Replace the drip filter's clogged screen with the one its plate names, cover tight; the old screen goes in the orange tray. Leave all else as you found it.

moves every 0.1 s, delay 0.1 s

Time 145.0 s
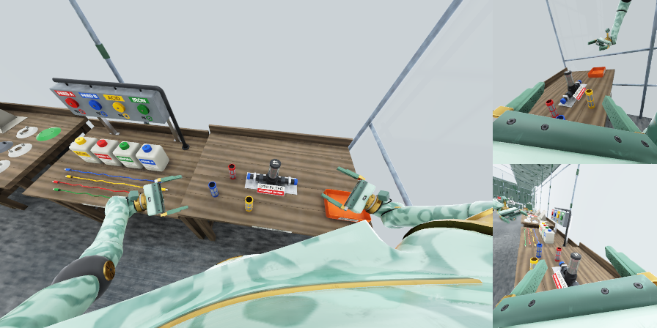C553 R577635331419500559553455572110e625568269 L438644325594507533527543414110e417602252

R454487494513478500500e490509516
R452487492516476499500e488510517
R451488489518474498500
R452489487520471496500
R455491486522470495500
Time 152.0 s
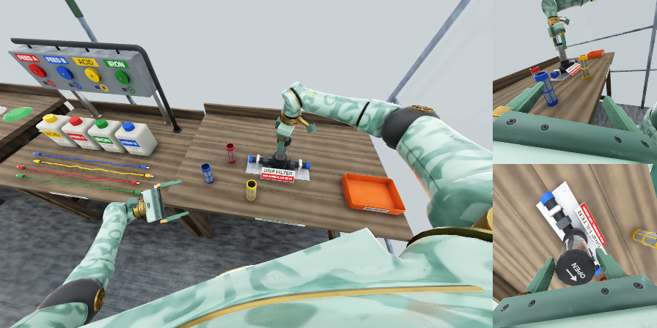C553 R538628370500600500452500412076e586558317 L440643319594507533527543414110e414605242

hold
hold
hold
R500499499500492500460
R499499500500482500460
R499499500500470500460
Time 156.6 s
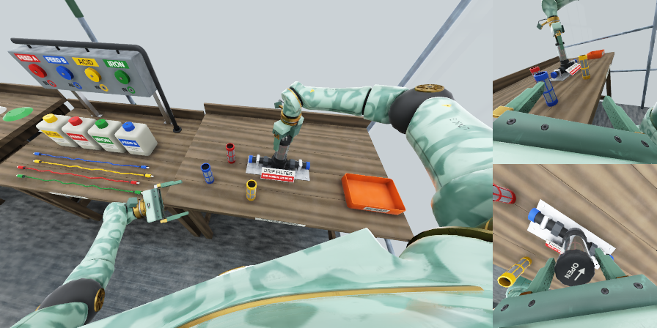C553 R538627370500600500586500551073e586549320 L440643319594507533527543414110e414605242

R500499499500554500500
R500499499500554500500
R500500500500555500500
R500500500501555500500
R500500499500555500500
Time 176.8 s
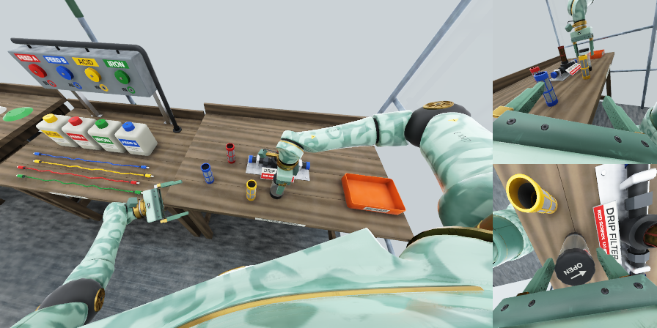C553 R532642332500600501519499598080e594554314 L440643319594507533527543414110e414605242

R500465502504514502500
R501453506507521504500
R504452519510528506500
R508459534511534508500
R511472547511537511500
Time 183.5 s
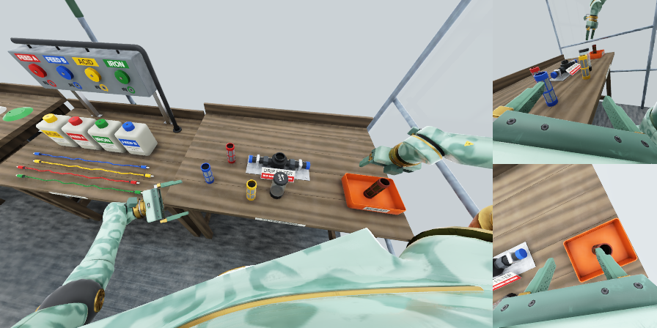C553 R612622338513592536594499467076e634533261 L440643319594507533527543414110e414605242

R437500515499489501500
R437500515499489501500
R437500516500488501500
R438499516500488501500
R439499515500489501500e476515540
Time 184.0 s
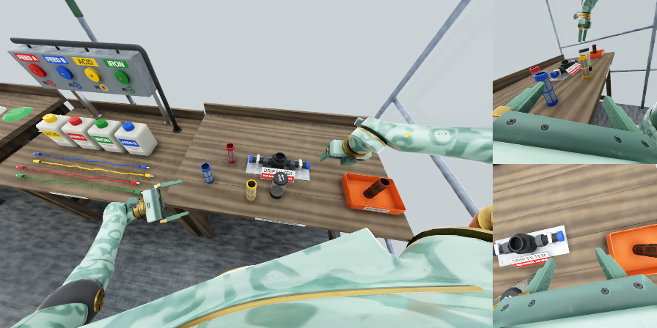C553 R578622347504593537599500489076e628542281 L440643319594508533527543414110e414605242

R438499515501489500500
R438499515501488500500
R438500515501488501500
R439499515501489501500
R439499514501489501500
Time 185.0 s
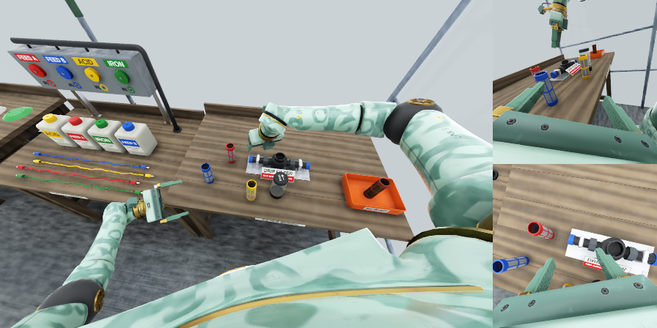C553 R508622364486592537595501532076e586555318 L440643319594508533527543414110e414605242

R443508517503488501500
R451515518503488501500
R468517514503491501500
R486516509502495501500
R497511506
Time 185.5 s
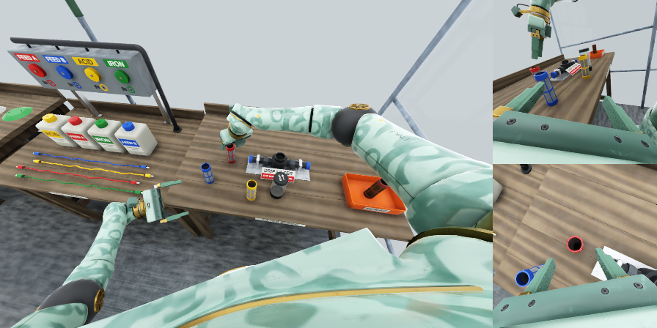C553 R483629372478590538586500551076e559562322 L440643319594507533527543414110e414605242

R501506503501499500500
R500502501501499500500
hold
hold
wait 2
R499507503500500500490
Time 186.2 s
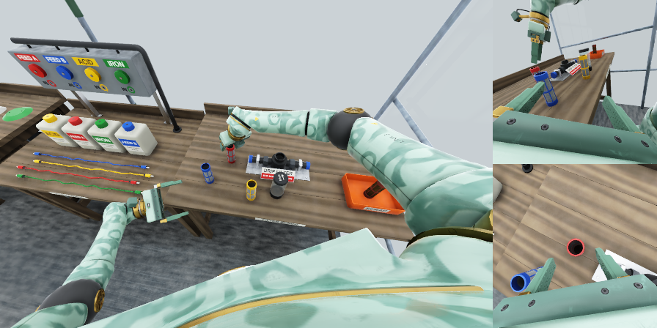C553 R482631373477589538586500552076e558563322 L440643319594507533527543414110e414605242

R497516508
R494526512
R492532515
R493527512
R496518508
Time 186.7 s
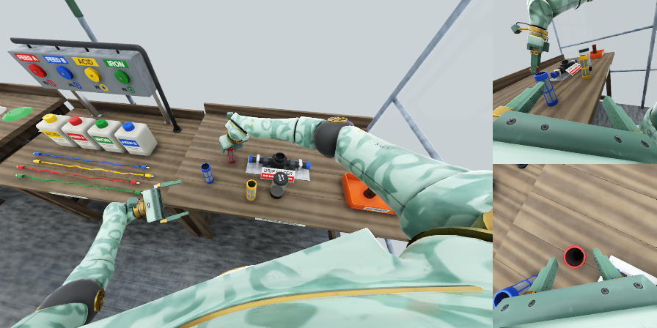C553 R480642379477590538586500552066e549569319 L440643319594508533527543414110e414605242

R499509504
R500503501
R500500500
hold
hold
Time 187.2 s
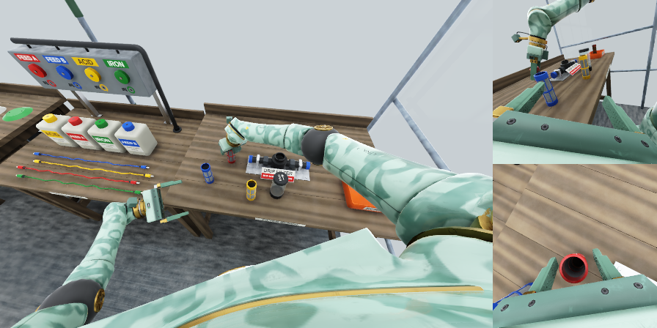C553 R479647381477589538586500552066e544571317 L440643319594507533527543414110e414605242

hold
R500499500
R500499501
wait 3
R500499499500500500468
hold
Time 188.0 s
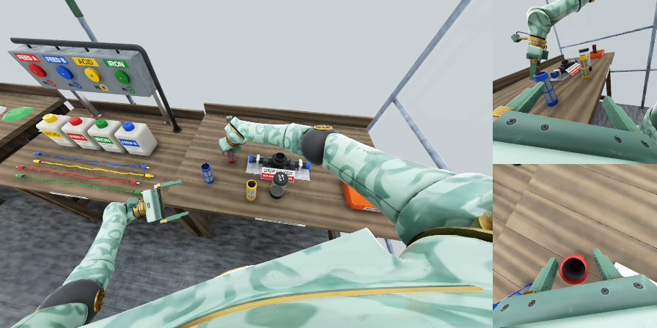C553 R479647381477589538586500552066e544571317 L440643319594507533527543414110e414605242

hold
hold
R500495500
R500486500500500500494
R501472500
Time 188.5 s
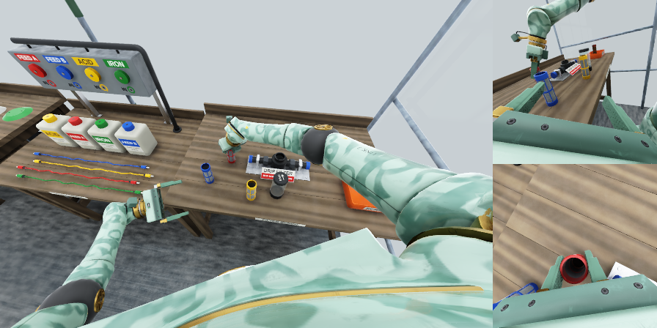C553 R479646381477589538586500552038e544571317 L440643319594507533527543414110e414605242

R501455499
R507448498500501500500
R520451497500502500500
R535462495499503500500
R549480493499504500500
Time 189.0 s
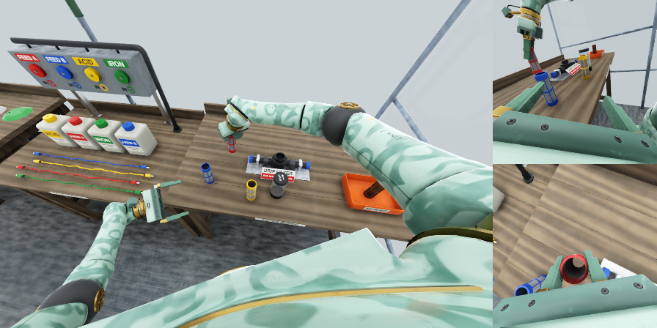C553 R483624381478589540587499550038e557559323 L440643319594507533527543414110e414605242

R557492492499505500500
R560496491499505500500
R560497491500505500500
R560498491500505500500
R558503492499505500500
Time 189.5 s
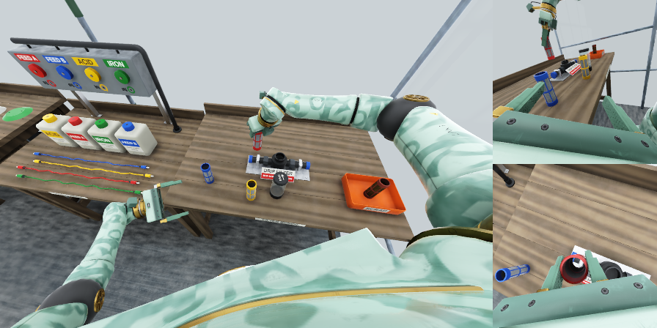C553 R513617376481589541591500542038e585554319 L440643319594507533527543414110e414605242

R554511493499505500500e537496479
R540516494500504500500
R519517497
R505514499500501499500
R501508500
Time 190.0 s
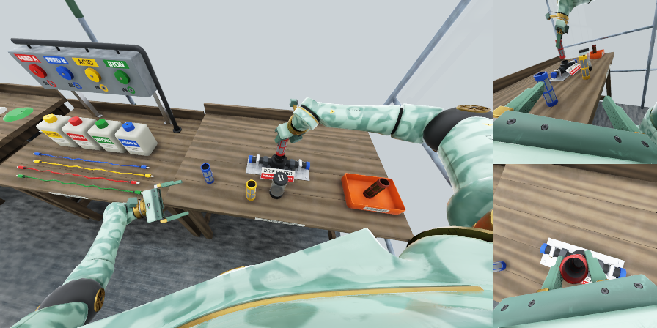C553 R536624373483589542593501536038e602554310 L440643319594508533527543414110e414605242

R500503499500501500500
R500501499
hold
hold
hold
R500500499
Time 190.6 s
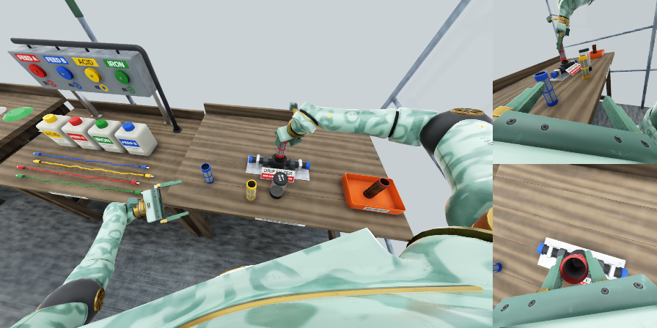C553 R536626373484589542594500535038e601555310 L440643319594507533527543414110e414605242

R501502499
R501504499
R500505499
R500505499
R500505500
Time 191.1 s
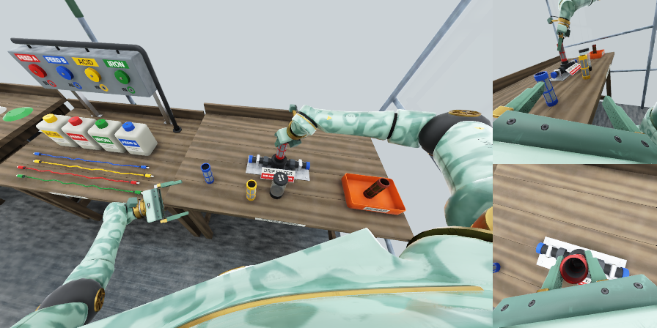C553 R537628373484589542594500535038e601556310 L440643319594507533527543414110e414605242

R500505500
R500505500
R500505500
R500505500
R500504500
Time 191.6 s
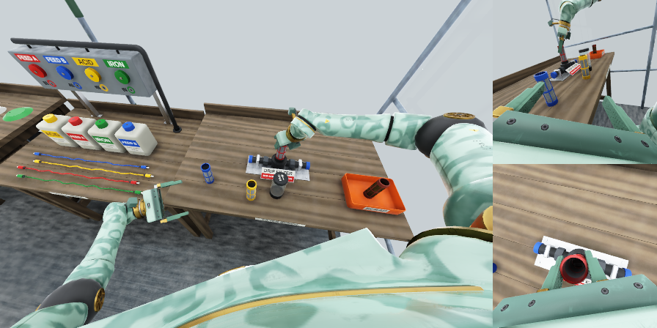C553 R537631373484589542594500535038e601557310 L440643319594507533527543414110e414605242

R500502500
hold
hold
R500501500500500500540
R500501500500500500540
R500500500500500500540
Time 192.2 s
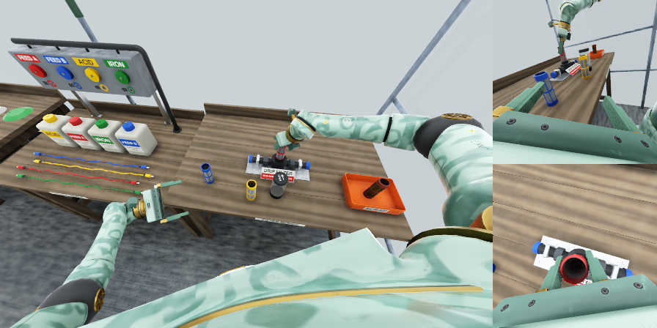C553 R537632373485590542594500535056e600558310 L440643319594507533527543414110e414605242

R500499499500500500513
R500499499
hold
R500498499
R502490495500498499500
R504478489500497498500
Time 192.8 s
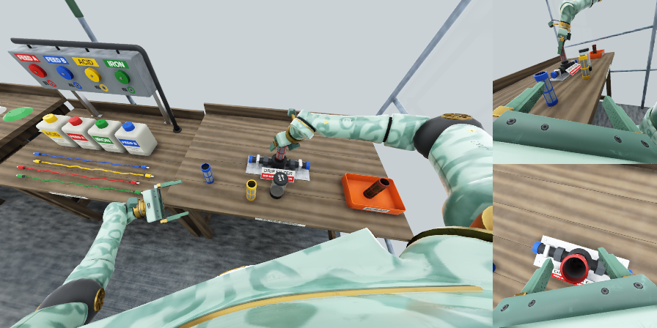C553 R537632373485590542594500535084e600558310 L440643319594507533527543414110e414605242

R506464480499494497500
R505458470497487493500
R498471458494472486500
R491488449492459481500
R488498446490453480500e493483509
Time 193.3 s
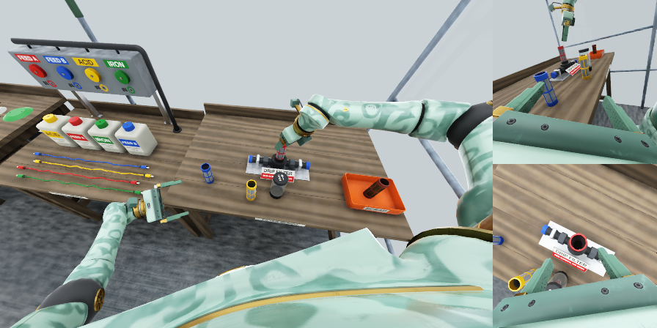C553 R538616359487593534582491557084e607548307 L440643319594507533527543414110e414605242

R488505449488451482500
R491516457487450485500
R493524467487454489500
R496523481490468494500
R499517492494482497500
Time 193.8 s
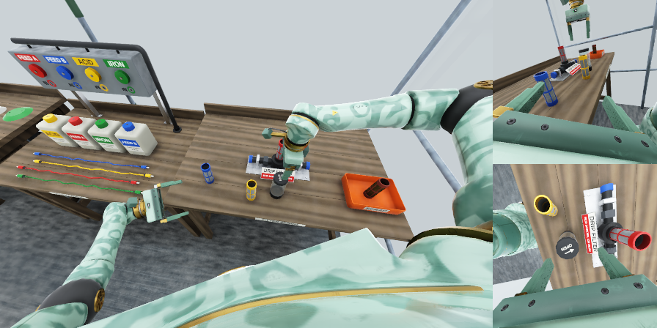C553 R532622334498600504496495600084e599544314 L440643319594507533527543414110e414605242

R500510497497492499500
R500505499499497500500
R500502500500499500500
hold
hold
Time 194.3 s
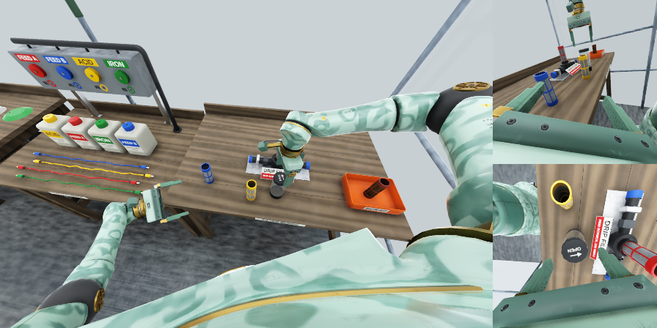C553 R532627333500600500484500599084e598545314 L440643319594507533527543414110e414605242

R500507499
R500515499
R500525500
R500532500500500500500
R500528499
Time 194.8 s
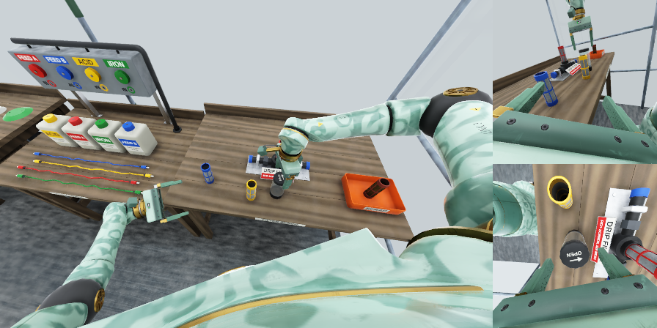C553 R532633333500600500484500599084e596549315 L440643319594507533527543414110e414605242

R499518500
R499509500500500500500
hold
hold
hold
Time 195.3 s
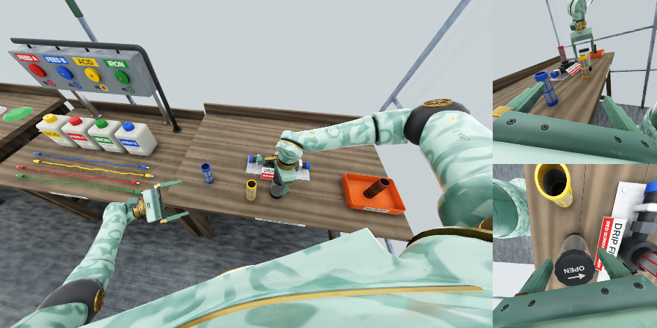C553 R532643333500600500484500599084e594554315 L440643319594507533527543414110e414605242

R500499500500500500460
R500499500500500500460
R500499499500500500460
R500499499500500500490
R501495500500499500490
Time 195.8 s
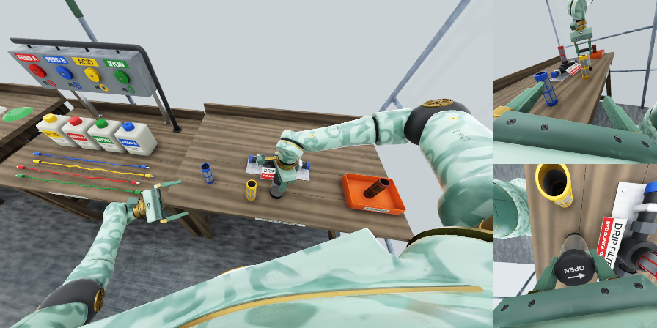C553 R532642332500600500484500599057e594554315 L440643319594507533527543414110e414605242

R500486500500499500490
R500471500500498500500
R500456499500497500500
R500446499500497500500
R500441499500497500500
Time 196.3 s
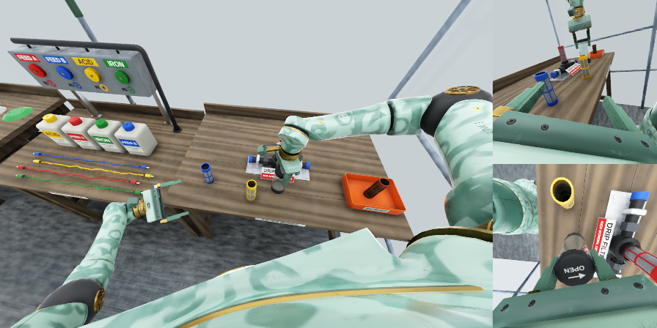C553 R532627333500600500480500598057e597547315 L440643319594507533527543414110e414605242

R500440500499496499500
R501441502499495499500
R502447512500488500500
R504457529500477500500
R507471544500468499500
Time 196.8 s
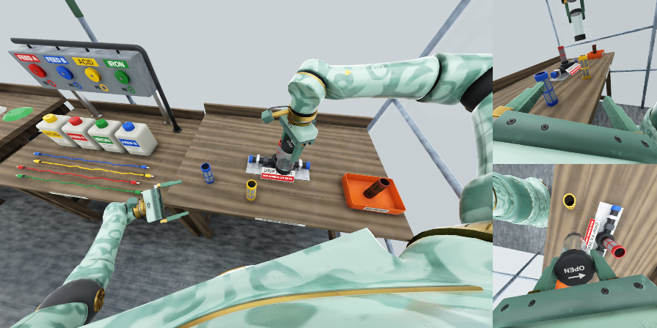C553 R533597337500600500464499593057e601532313 L440643319594507533527543414110e414605242

R508486553500462500500
R508496556500460500500
R508501555501461500500
R506506543502470500500
R504513524502483500500
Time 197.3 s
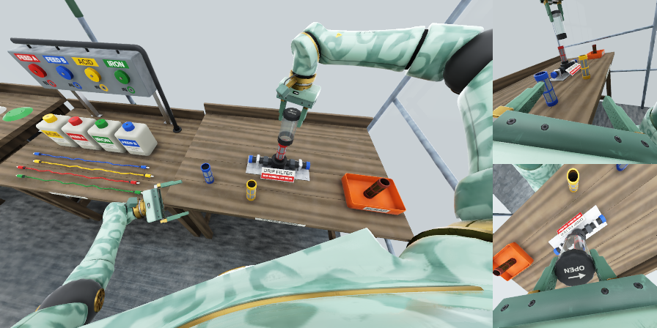C553 R537592365499600499412500548057e592526317 L440643319594508533527543414110e414605242

R502513509501492500500
R501507502
hold
hold
hold
R501507500
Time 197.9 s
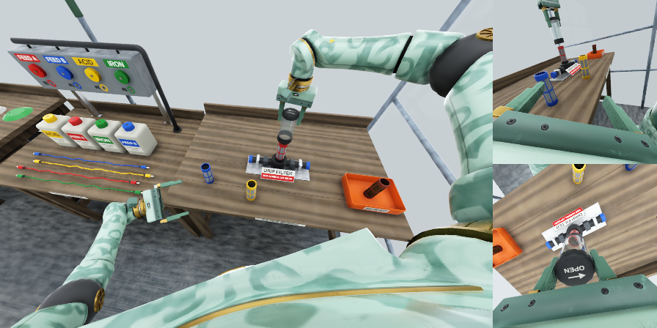C553 R538596370500600500408500538057e589528319 L440643319594507533527543414110e414605242

R501516500
R500527499
R500535499
R500539500
R500538500
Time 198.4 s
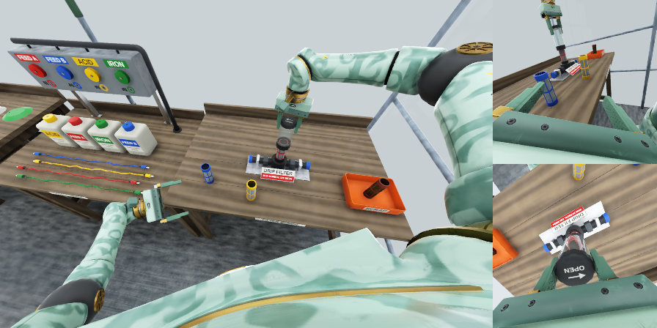C553 R538607370500600499408500538057e588534320 L440643319594508533527543414110e414605242

R501530499
R501520499
R500509500
hold
hold
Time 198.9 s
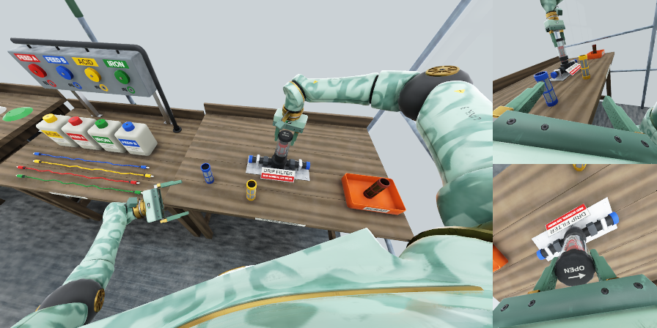C553 R538622370500600500408500538057e586541321 L440643319594508533527543414110e414605242

R500499499
hold
R500501499500500499500
R500503500
R500504500
R500505499
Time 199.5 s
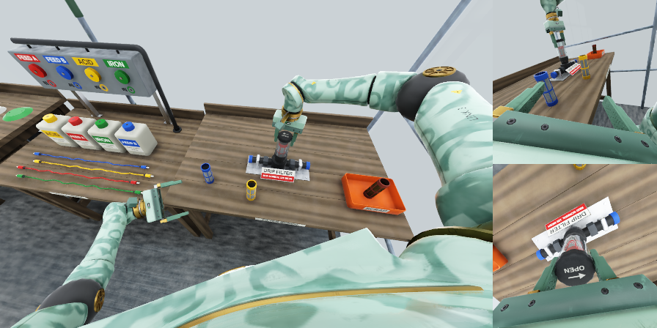C553 R538623370500600500408501538057e585542321 L440643319594507533527543414110e414605242

R500505499
R500505500
hold
R500500500501500500500
R500499500
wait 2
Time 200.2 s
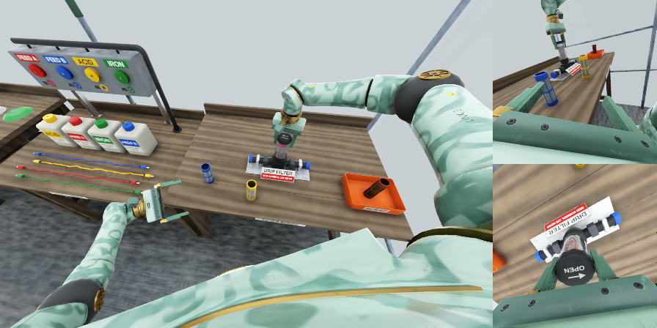C553 R538625369500600500408500538057e584543321 L440643319594507533527543414110e414605242

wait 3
R500500500501508500500
R500501500501518500500
R500501500501529500500
R500501500501540500500
R500501500501549500500
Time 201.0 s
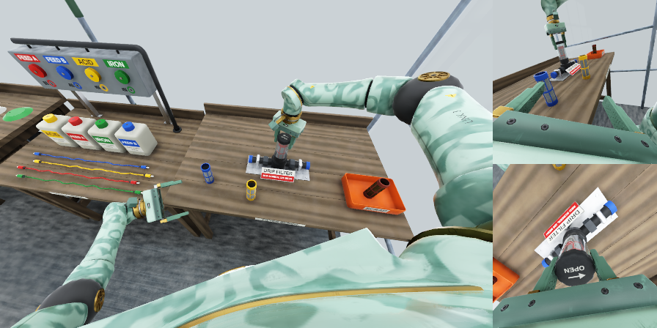C553 R538625370500600500426501567057e585544321 L440643319594507533527543414110e414605242

R500501500501554500500
R500501500501555501500
R500501500501555501500
R500501500501555501500
R500501500501555501500
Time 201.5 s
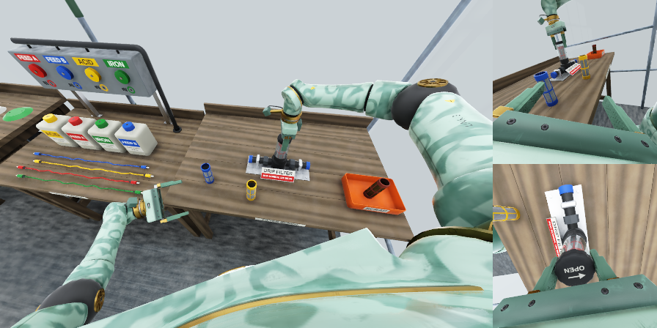C553 R538626369500600500530500595057e586547320 L440643319594507533527543414110e414605242

R500500500501555501500
R500500500501555501500
R500500500501555501500
R500500500501555501500
R500500500501556501500
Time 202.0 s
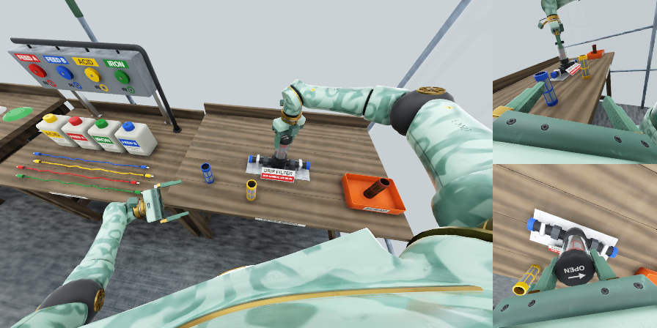C553 R538626369500600500595500531057e586550319 L440643319594507533527543414110e414605242

R500499500501556501500
R500499500501555501500
R500499500501555501500
R500500500501555502500
R500500500501555502500
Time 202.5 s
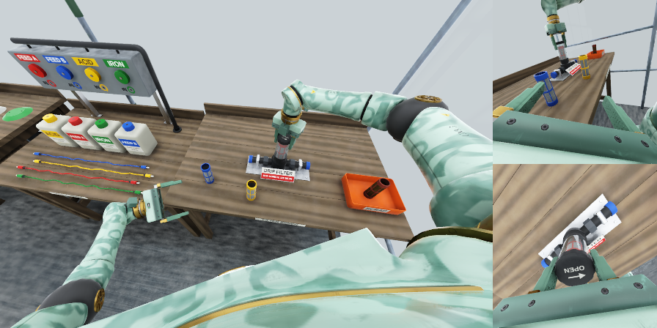C553 R538626369501600500573500432057e587554318 L440643319594507533527543414110e414605242

R500500500501555502500
R500499500501554502500
R500499500501551502500
R500499501501546502500
R500499501502535501500
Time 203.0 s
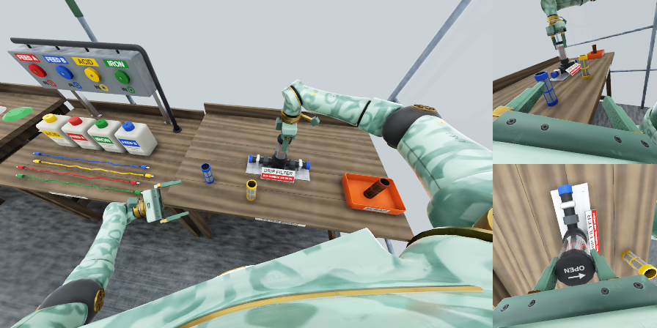C553 R538626369500600500481500402057e587558317 L440643319594507533527543414110e414605242

R500499500502524501500
R500499500502512501500
hold
hold
R500499500500492500516
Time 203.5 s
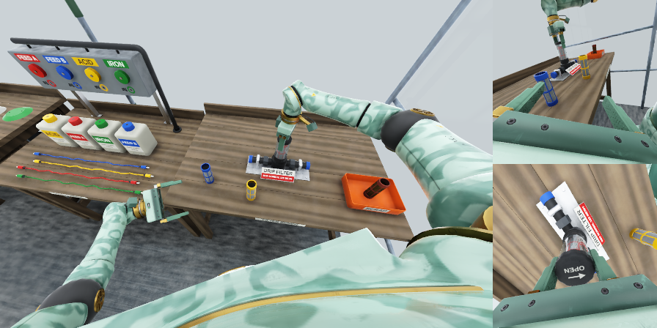C553 R538626369500600500452500412057e587560317 L440643319594507533527543414110e414605242

R500499500500483500500
R500499500501471500500
R500500500501459500500
R500500500500451500500
R500499500500448499500
